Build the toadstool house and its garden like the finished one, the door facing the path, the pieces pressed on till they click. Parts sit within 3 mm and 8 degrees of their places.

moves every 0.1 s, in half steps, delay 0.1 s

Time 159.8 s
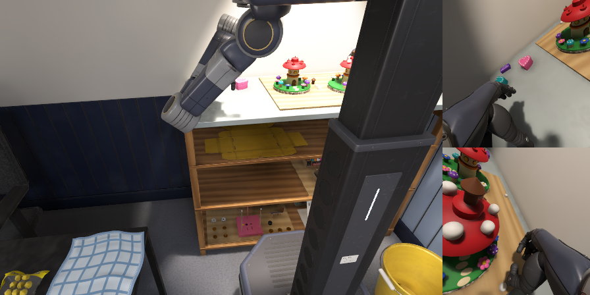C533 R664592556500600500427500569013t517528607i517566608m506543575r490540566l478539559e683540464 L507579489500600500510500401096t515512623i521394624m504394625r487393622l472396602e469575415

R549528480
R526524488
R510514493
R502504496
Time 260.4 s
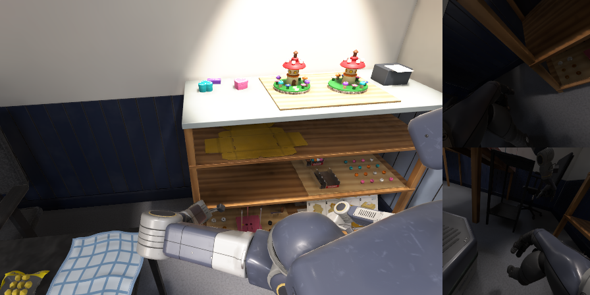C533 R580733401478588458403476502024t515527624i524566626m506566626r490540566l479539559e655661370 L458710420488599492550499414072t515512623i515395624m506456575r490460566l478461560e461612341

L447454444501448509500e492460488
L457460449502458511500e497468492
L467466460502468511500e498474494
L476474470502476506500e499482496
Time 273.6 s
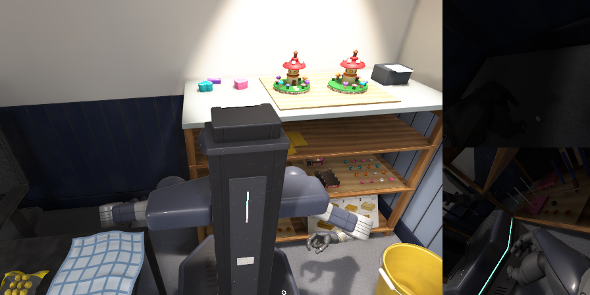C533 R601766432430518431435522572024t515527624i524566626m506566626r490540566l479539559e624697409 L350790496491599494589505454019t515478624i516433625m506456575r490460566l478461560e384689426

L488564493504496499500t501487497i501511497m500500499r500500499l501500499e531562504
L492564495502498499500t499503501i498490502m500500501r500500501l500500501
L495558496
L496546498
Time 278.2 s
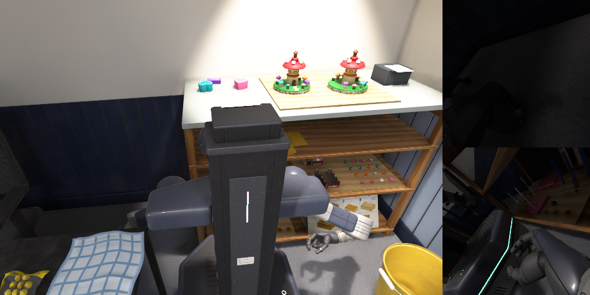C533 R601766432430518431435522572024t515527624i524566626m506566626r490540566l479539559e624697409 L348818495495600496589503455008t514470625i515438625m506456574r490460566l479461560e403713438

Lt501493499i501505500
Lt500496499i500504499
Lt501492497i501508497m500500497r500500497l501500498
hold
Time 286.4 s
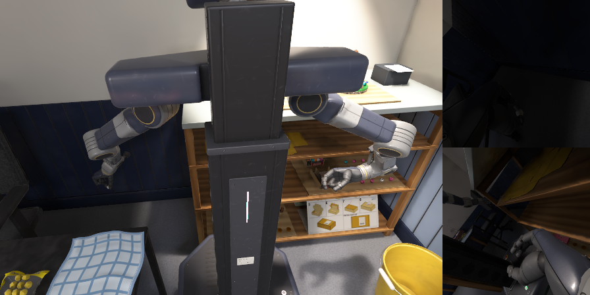C533 R600665432430518431435522572024t515527624i524566626m506566626r490540566l479539559e624597408 L347711495495600495589502455004t515467625i516441626m507456565r490458557l478459552e394607431

R500460500e500462500 L500460500e501462502
R499462498e500462500 L499462498e501462502
R499460498e500460500 L502460499e500460500
R499460498e500460500 L502460499e500460500
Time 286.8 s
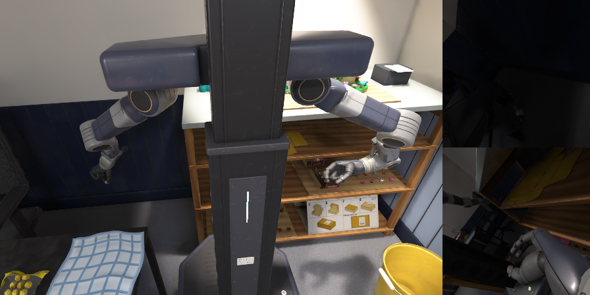C533 R601657432430518431435522572024t515527624i524566626m506566626r490540566l479539559e624589408 L347702495495600495589502455004t515467625i516441626m507456565r490458557l478459552e394599431

R502462499e499462503 L499460498e501462502
R502460499e498462501 L499460498e501462502
R499458498e500460500 L500458500e500460500
R499460498e500460500 L500458500e500460500
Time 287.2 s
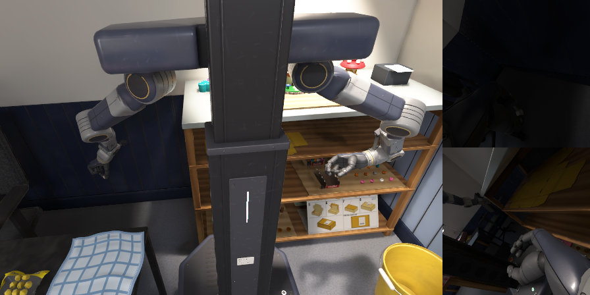C533 R601648432430518431435522572024t515527624i524566626m506566626r490540566l479539559e624580408 L347693495495600495589502455004t515467625i516441626m507456565r490458557l478459552e394590431

R499460498e500460500 L499460498e500460500
R500462500e499462503 L501462497e501462502
R502462499e499462503 L502460499e501462502
R501458497e500460500 L500458500e500460500
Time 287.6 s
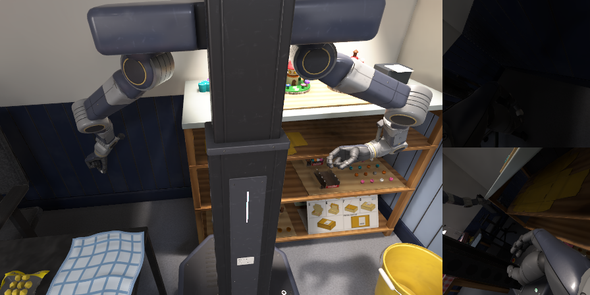C533 R600639432430518431435522572024t515527624i524566626m506566626r490540566l479539559e624571408 L347684495495600495590502455004t515467625i516441626m507456565r490458557l478459552e394581431

R499458498e501460497 L499458498e500460500
R499460498e500460500 L499458498e500460500
R499462498e499462503 L502462499e501462502
R502468499e499466506 L502468499e506466506
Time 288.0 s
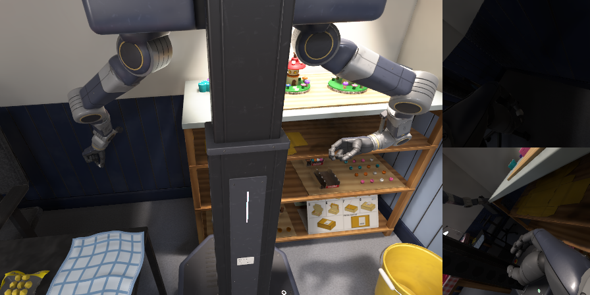C533 R600630432430518431435522572024t515527624i524566626m506566626r490540566l479539559e624562408 L347675495495600495589502455004t515467625i516441626m507456565r490458557l478459552e394572431

R502476499e497472509 L499474498e509472511
R499484498e497482507 L499482498e507480507
R499492498 L502492499
Lt500491498
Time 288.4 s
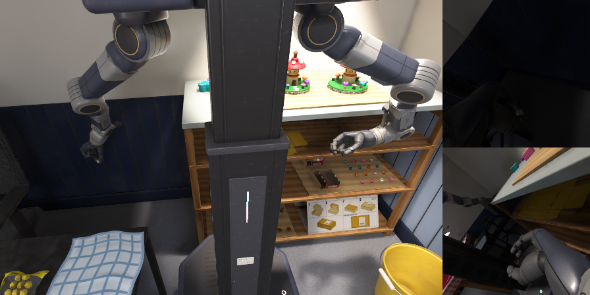C533 R600624432430518431435522572024t515527624i524566626m506566626r490540566l479539559e623556409 L347670495495600495590502455004t515467625i516441626m507456565r490458557l478459552e396565432

hold
hold
hold
L511480498502502499500
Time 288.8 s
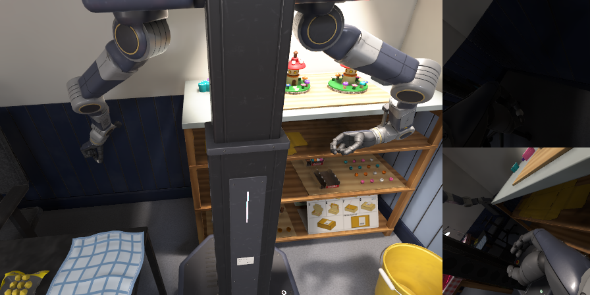C533 R601624432430518431435522572024t515527624i524566626m506566626r490540566l479539559e623556409 L347670495495600495589502455004t514467625i516441626m507456565r490458557l478459552e395565432

L521460496
L528444491504504499500
L537436490503506498500e464462445
L544422490503506498500e465454446
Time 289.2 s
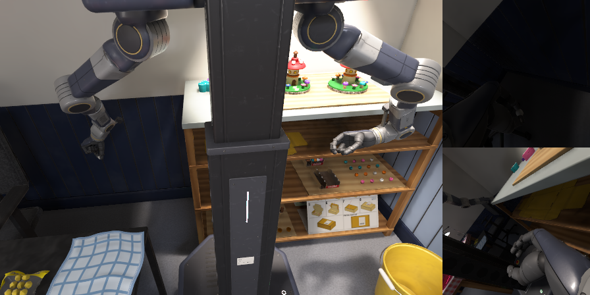C533 R601624432430518431435522572024t515527624i524566626m506566626r490540566l479539559e623556409 L352662494495600497589503454004t514467625i516441626m507456565r490458557l478459552e390561424

L554414491505508497500e469450446
L557410492505510497500e475450447
L559410492504510495500e479452454
L561412494506510494500e483452459
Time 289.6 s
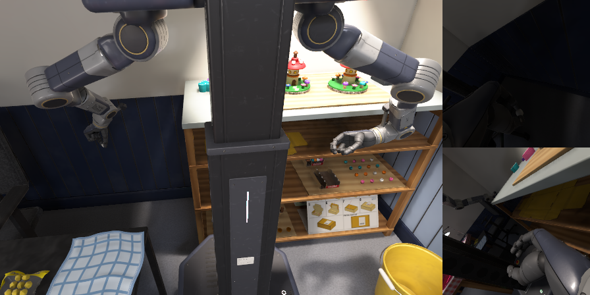C533 R601624432430518431435522572024t515527624i524566626m506566626r490540566l479539559e623555409 L363644492497600501586503449004t514467625i516441626m507456565r490458557l478459552e383551411

L562414496506510494500e486454468
L564414496506510494500e489454472
L566414495506510494500e491456475
L567418497506512494500e494462480
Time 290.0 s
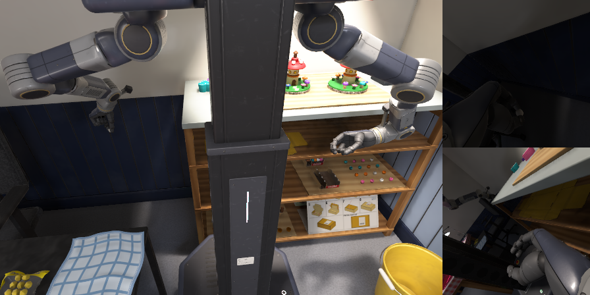C533 R601624432430518431435522572024t515527624i524566626m506566626r490540566l479539559e624556409 L376624491500600505582503443004t514467625i516441626m507456565r490458557l478459552e380541403

L570420497506512494500e495462489
L571422499506512494500e495462492
L574426500507512493500e497470495
L579430501507514493500e497472502
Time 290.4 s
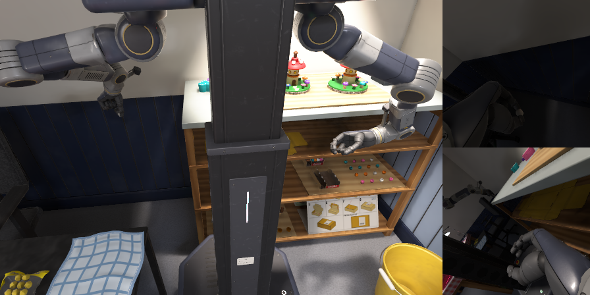C533 R601624432430518431435522572024t515527624i524566626m506566626r490540566l479539559e624556409 L392606491505599510577503436004t514467625i516441626m507456565r490458557l478459552e379532400

L582432501506514491500e497476509
L583436503506514491500e497482517
L586442504506514491500e497486528
L591448505506514491500e496490541
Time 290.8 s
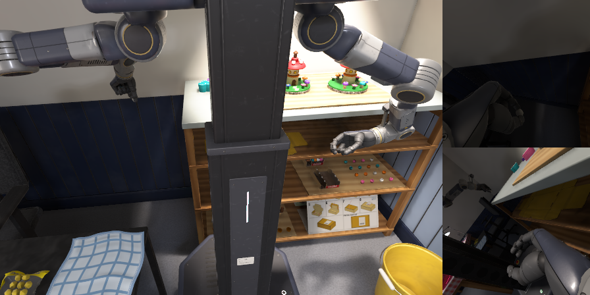C533 R601624432430518431435522572024t515527624i524566626m506566626r490540566l479539559e624556409 L411591492512598514570502428004t514467625i516441626m507456565r490458557l478459552e378527402

L594454505506516491500e497496550
L594460505506516491500e499504558
L596466504506514491500e503510570
L600472504506514491500e506512582
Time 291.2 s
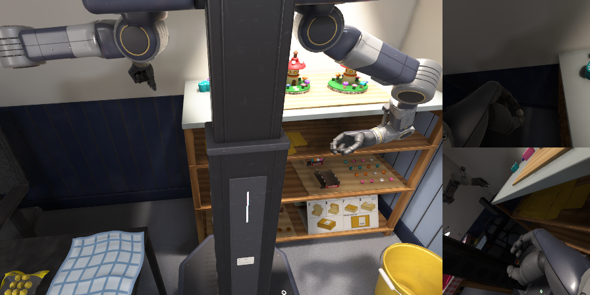C533 R601624432430518431435522572024t515527624i524566626m506566626r490540566l479539559e624556409 L432580493520597517561502421004t514467625i516441626m507456565r490458557l478459552e378526413

L600476504506516491500e516514590
L603482504507516488500e526516595
L603488504507516488500e535518597
L603492504505516490500e543520599
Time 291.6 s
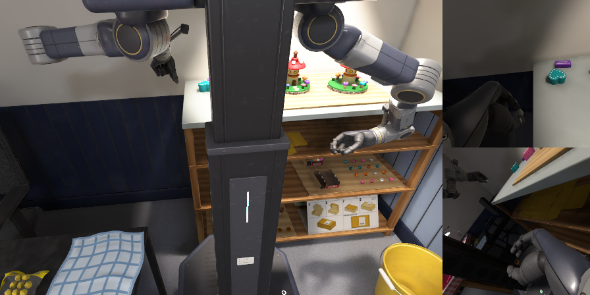C533 R601624432430518431434522572024t515527624i524566626m506566626r490540566l479539559e624556409 L455575494529594519551501414004t514467625i516441626m507456565r490458557l478459552e381529433

L603494504505516490500e553522596
L603498504505516490500e558526589
L603502504504516488500e567524580
L601506505504514488500e571522573
